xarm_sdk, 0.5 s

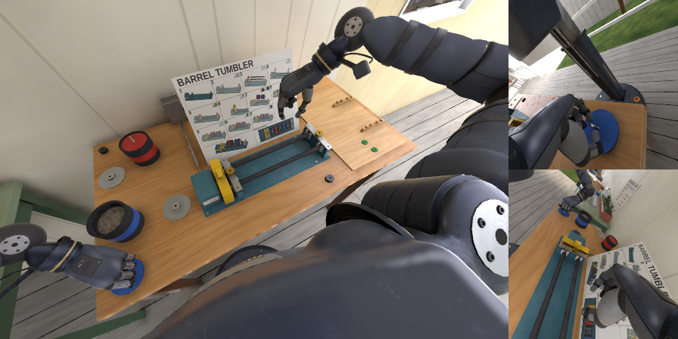R 431 -300 1041, 0 0 -100, 28 96 0, 17, tips 15 24 125, 16 69 126, 7 43 74, -9 40 66, -21 39 59. L 256 281 858, 0 0 -100, 71 71 0, 8, tips 18 -31 107, 18 -64 108, 6 -44 74, -10 -40 66, -22 -39 59. Base. Camera 112 -29 1387, 47 -22 -85, -43 -90 0
right.set_servo_cartesian([431.4, -300.5, 1040.9, -179.9, 0.2, 164.0])
right.set_gripper_position(154)
right.move_thumb(15.3, 23.9, 124.6)
right.move_index(15.6, 69.2, 125.6)
right.move_middle(6.5, 43.4, 74.1)
right.move_ring(-9.4, 40.4, 66.0)
right.move_little(-21.3, 38.9, 59.3)
left.set_servo_cartesian([256.3, 281.5, 857.9, -180.0, 0.0, 134.9])
left.set_gripper_position(73)
left.move_thumb(18.1, -30.6, 106.6)
left.move_index(17.6, -63.9, 107.9)
left.move_middle(6.4, -43.8, 74.1)
left.move_ring(-10.3, -40.2, 66.0)
left.move_little(-21.6, -38.9, 59.2)
base.move(0.0, 0.0, 0.0)

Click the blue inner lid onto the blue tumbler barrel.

right.set_servo_cartesian([431.4, -300.6, 1040.8, -179.9, 0.2, 164.0])
right.set_gripper_position(156)
right.move_thumb(15.4, 23.3, 124.8)
right.move_index(16.0, 68.9, 125.7)
right.move_middle(6.5, 43.5, 74.3)
right.move_ring(-9.5, 40.6, 66.1)
right.move_little(-21.1, 38.9, 58.8)
left.set_servo_cartesian([256.2, 281.2, 844.1, -180.0, 0.0, 134.7])
left.set_gripper_position(77)
left.move_thumb(18.0, -30.5, 106.6)
left.move_index(17.1, -63.9, 107.8)
left.move_middle(6.4, -44.0, 73.6)
left.move_ring(-10.3, -40.1, 66.1)
left.move_little(-21.1, -39.3, 59.3)
